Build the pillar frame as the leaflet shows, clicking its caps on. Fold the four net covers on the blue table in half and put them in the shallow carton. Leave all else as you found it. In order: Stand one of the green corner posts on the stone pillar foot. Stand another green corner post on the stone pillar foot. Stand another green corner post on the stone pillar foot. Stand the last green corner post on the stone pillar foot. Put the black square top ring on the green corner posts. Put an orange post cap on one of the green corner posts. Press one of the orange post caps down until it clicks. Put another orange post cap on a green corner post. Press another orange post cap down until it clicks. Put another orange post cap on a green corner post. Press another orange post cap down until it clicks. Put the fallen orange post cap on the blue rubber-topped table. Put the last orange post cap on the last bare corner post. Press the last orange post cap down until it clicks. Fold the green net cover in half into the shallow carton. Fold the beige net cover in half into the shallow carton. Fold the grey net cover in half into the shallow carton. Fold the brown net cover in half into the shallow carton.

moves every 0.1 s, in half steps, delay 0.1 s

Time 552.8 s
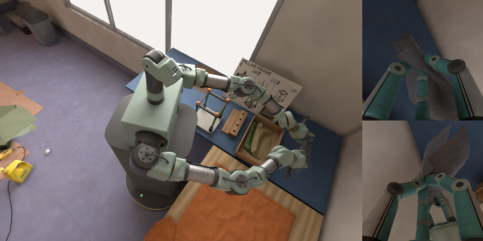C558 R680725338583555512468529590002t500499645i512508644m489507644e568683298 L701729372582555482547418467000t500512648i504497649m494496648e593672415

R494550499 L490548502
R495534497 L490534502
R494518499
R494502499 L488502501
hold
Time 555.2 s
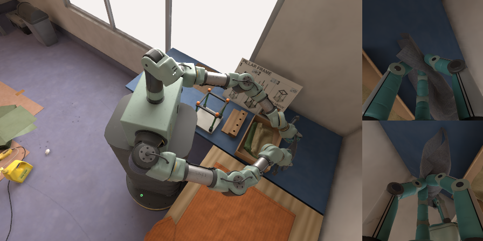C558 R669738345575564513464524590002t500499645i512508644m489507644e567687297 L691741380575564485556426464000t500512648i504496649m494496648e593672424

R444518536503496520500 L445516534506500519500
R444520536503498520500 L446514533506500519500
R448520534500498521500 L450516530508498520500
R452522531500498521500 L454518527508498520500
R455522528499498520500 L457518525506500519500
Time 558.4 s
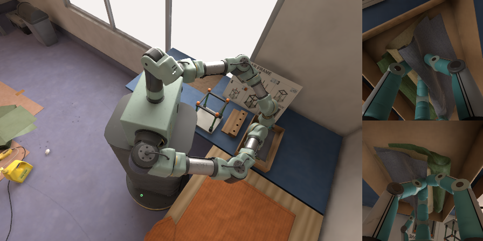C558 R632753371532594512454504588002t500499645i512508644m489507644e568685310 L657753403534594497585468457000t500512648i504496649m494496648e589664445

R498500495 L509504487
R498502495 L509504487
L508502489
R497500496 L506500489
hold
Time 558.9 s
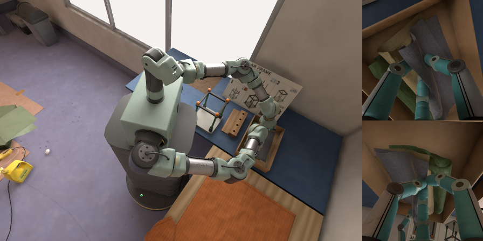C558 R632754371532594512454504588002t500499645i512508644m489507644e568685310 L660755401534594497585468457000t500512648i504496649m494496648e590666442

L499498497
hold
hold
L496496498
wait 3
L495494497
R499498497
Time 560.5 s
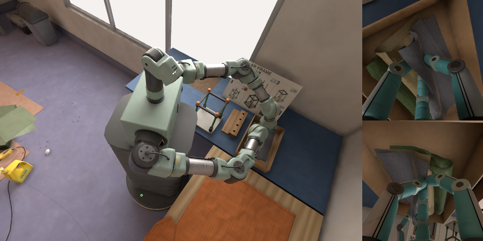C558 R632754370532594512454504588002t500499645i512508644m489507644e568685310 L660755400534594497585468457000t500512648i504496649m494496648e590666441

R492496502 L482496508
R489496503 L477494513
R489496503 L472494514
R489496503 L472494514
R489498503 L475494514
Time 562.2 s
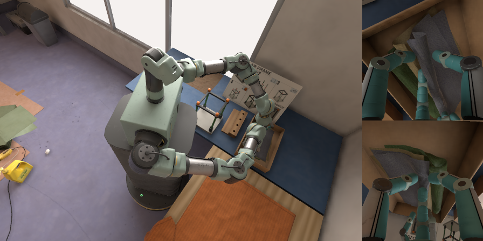C558 R630754372532594512454504588023t500481647i517510646m483510646e568685310 L653754405535594497585468458039t500529646i522487646m477487646e588664449

L489496503i502499500
L491496504
L491496504
L492496502
L490496502
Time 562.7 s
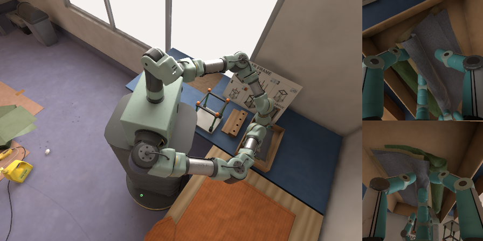C558 R630754372532594512454504588026t500479647i518510646m482510646e568685310 L652754406535594497585468457046t500531647i526485646m473484647e587663450

L490496502
R496496498 L492494502
R496490498 L489490503
R494484499 L486484506
R494478499 L483480507
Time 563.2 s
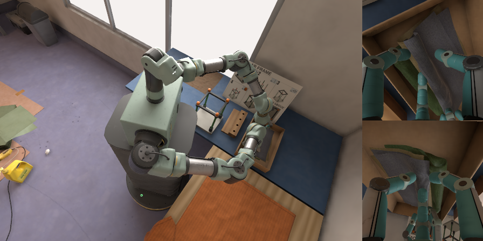C558 R630754372532594512454504588026t500479647i518510646m482510646e568685310 L651754407534594497585468458046t500531647i526485646m473484647e587663452

R493476501 L482478508
R495476502 L484478509
R495476502 L482478508
R493476501 L487476507
R493474501 L488474505
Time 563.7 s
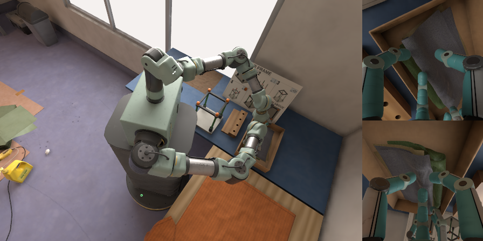C558 R630750372532594512454504588026t500479647i518511646m482510646e569683309 L648750409535594497584468457046t500531647i526485646m473484647e585660455

R493466501 L492468502
R493458501 L490460502e499476502
R493452501 L492454502
R492452502 L489452503
R493460501 L491460504
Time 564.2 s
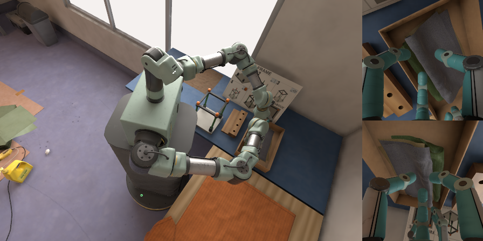C558 R629743373532594512454504589026t500479647i518511646m482510646e570679308 L647743410535594497584468457046t500531647i526485646m473484647e584656458

R495468502 L492466502
R496480500
hold
L496494498
R496496498
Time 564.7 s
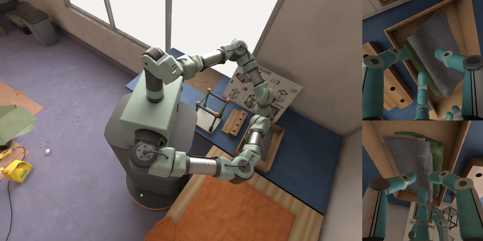C558 R628738373532594512454504589026t500479647i518511646m482510646e570675307 L646738410534594497585468457046t500531647i526485646m473484647e583652460

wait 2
R488486484t500492500i508504500m493504500 L486462492496490500500t500509500i508495500m492496500
R476474469496496500500t500483500i515508500m485508500 L473426488491480500500
R460456447492492498500t500483500i516509500m485509500 L464394483488472501500
R446442431488488498500 L458384480487468500500m497498500
R440434421488488498500i505503500 L458384480486468501500
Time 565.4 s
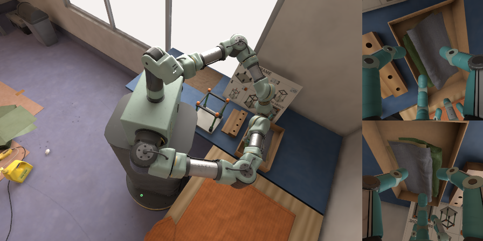C558 R625734368532594511451507587057t500463647i531518647m469518646e570672302 L642727409535594496588466468063t500540647i534480646m466481647e581647462

R438432417486488497500 L458384480486470501500e479432505
R438432417486488497500 L460386481486470501500e476428503
R439432415485486499500 L459392483487470502500e477434501
R439430415485486499500 L458418489490474502500e478448504
R439430415487486500500 L454446496490478502500
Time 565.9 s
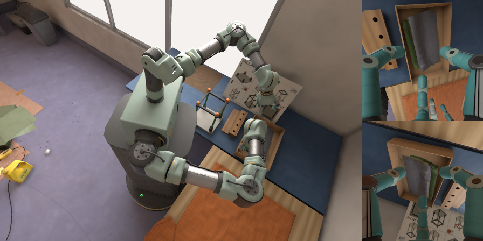C558 R613721351534594504444516581063t500460647i534520647m466520646e568660285 L635705405535593495593464492064t500540647i534480646m465480647e575632464

R438432417485488499500 L444466504490478502500
R438432417485488499500 L432470509488474501500
R438432417485488499500 L421468512488472501500e468496539
R436430416486486497500 L416466512487470500500e465498540
R437432414486486497500 L415466511486470501500
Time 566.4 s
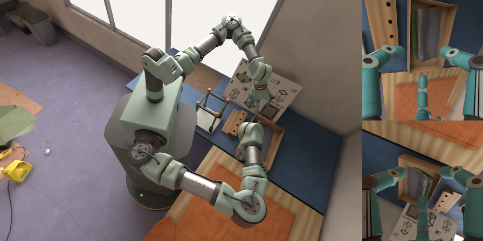C558 R600707334535594498437525574063t500460647i534520647m466520646e561646270 L622697406536593494593465511064t500540647i534480646m465480647e569626470

R439434418486486497500 L419468511486470501500
R447442429488490498500 L429472510488474501500
R458454443491492500500 L444480507493480501500
R473472465 L464486504495488502500
R487486482497498501500
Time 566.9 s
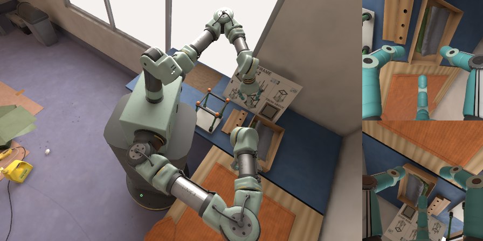C558 R590695320537592493432532566063t500460647i534520647m466520646e550635257 L608692409537592492589467531064t500540647i534480646m465480647e561625478

hold
hold
hold
hold
B497500503
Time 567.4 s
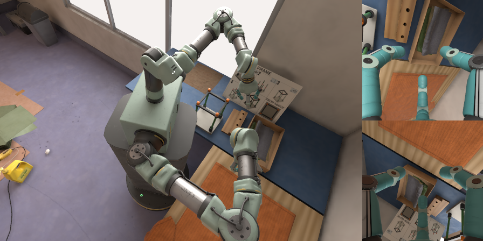C558 R589695318537593493432533565063t500460647i534520647m466520646e548634255 L607691409537593492589468533064t500540647i534480646m465480647e560624478

B487501511
B473502523
L489494503501500498500 B459503534
B448503544
B440504551
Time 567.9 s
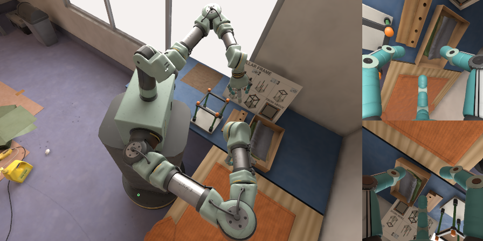C558 R581695329537593495427532560063t500460647i534520647m466520646e545633262 L593692421537593495586468539064t500540647i534480646m465480647e544624485

L493496501 B436504554
B436503554
B440503552
B447503546
B457503537
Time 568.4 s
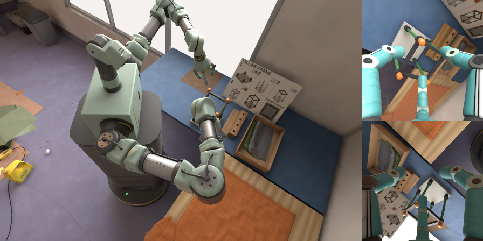C558 R553694356538593502417533545063t500460647i534520647m466520646e533634282 L547691448538593502577467554064t500540647i534480646m465480647e490624501

B469502526
B483501515
B495501508
B501503511
B502506521
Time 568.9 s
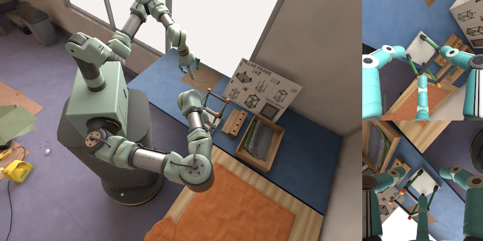C558 R544694364538593505414533539063t500460647i534520647m466520646e526634291 L531691455538593505573467560064t500540647i534480646m465480647e466624505

B501509533
R486492506 B501512544
B500515554
B500518563
B500519570
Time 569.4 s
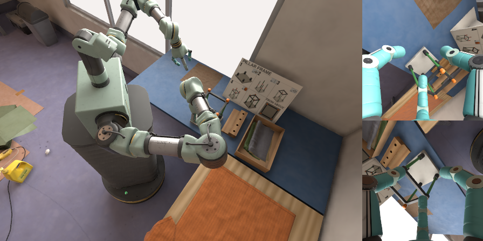C558 R544694387536593511409533526063t500460647i534520647m466520646e536634309 L518691475536593510564467570064t500540647i534480646m465480647e448624514

B501521575
B501522579
B501522582
B500522584
B500523584
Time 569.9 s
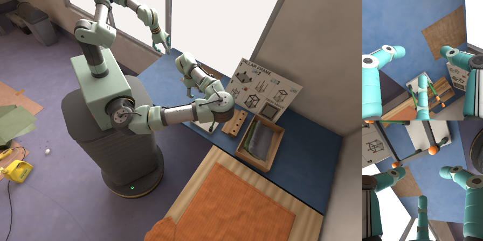C558 R534695430532593520405532500063t500460647i534520647m466520646e547634351 L485692508532593520542468585064t500540647i534480646m465480647e408624525

B501523581
B501521577
B501519571
B500517564
B501515556
